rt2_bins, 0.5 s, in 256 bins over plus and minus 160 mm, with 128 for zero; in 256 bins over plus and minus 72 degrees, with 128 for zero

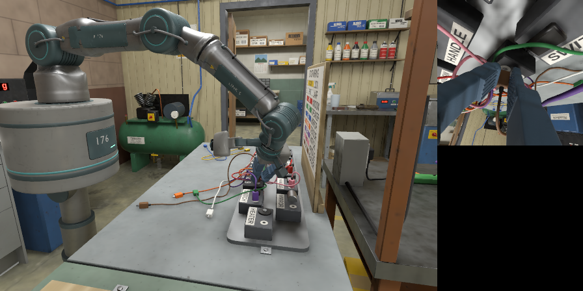R 673 28 928, -27 52 -81, -92 -40 5, 15. Base. Camera 735 -749 1237, -22 94 -25, 97 22 -2

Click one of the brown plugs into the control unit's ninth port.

0 126 130 118 128 128 128 255 128 128 128
